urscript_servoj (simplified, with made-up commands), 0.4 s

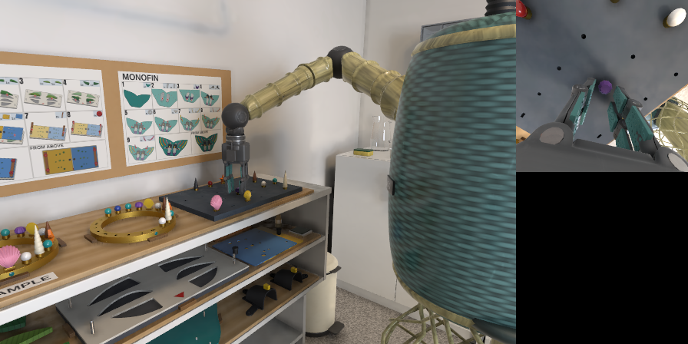R joints 137 60 31 121 102 66 141, 611 -364 879, 0 0 -100, -100 8 0, 33. Torso joints 566. Base. Camera 332 661 1162, 19 -96 -21, -98 -20 0
servoj([2.3986, 1.0441, 0.5458, 2.1083, 1.7834, 1.1555, 2.4667])
rq_move(179)
set_torso([0.566])
set_base([0.000, 0.000, 0.0000])

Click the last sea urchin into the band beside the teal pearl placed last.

servoj([2.3838, 1.0419, 0.5405, 2.1091, 1.7693, 1.1379, 2.4731])
set_base([0.000, 0.000, 0.0001])
